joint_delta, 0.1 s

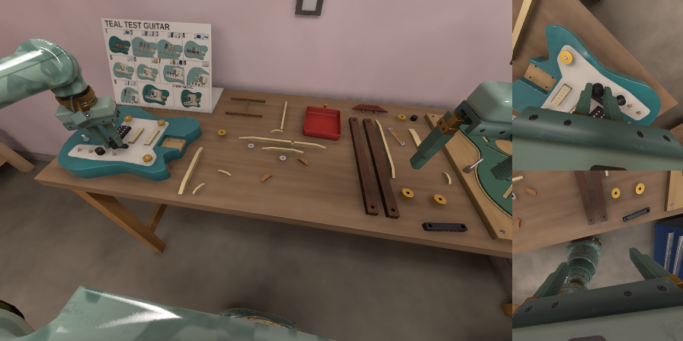R joints 115 61 -88 120 -117 125 -163, 393 -265 1120, 0 0 -100, 0 -100 0, 110. L joints 84 72 -79 88 121 -108 -102, 472 476 970, 0 0 -100, -46 89 0, 20. Torso joints 332. Base. Head 10 52. Camera 142 13 1361, 61 11 -79, 17 -98 0

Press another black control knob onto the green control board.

R500500500500500500500500 L485515521407496502391480 B500500500 E500500
